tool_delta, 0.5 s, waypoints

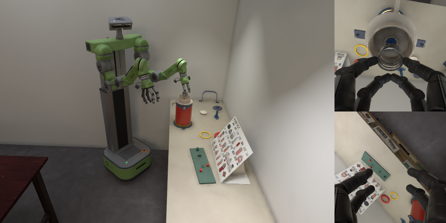R -90 659 1305, 29 91 -28, -63 41 66, 64, tips 19 -40 146, 18 40 146, -18 40 146, -18 -40 146. L 188 761 1699, 26 96 2, -7 -1 100, 42, tips 18 29 147, 18 -29 147, -18 -4 146, -18 7 146. Base. Camera 1086, 1 49 87, 100 -2 0

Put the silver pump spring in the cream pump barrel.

R500500500500500500501t500500500i500500500m500500500r500499500 L507501516500499500485t500491498i500514497m500512494r500488495 B500500500
